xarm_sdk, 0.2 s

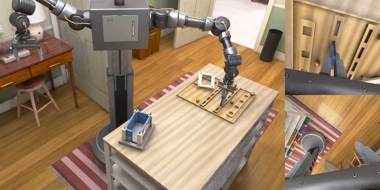R 344 -506 445, 0 0 -100, 0 -100 0, 110. L 336 682 92, 0 0 -100, -74 -67 0, 8. Base. Camera 1622 -82 1141, -79 12 -61, 13 99 3
right.set_servo_cartesian([343.8, -505.9, 445.1, -180.0, 0.0, 0.0])
right.set_gripper_position(850)
left.set_servo_cartesian([335.9, 681.9, 92.3, 180.0, 0.0, -47.8])
left.set_gripper_position(64)
base.move(0.0, 0.0, 0.0)

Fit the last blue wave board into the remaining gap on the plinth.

right.set_servo_cartesian([343.8, -506.0, 445.1, -180.0, 0.0, 0.0])
left.set_servo_cartesian([336.1, 681.5, 107.3, 179.9, 0.0, -47.8])
left.set_gripper_position(2)
base.move(0.1, 0.0, 0.0)
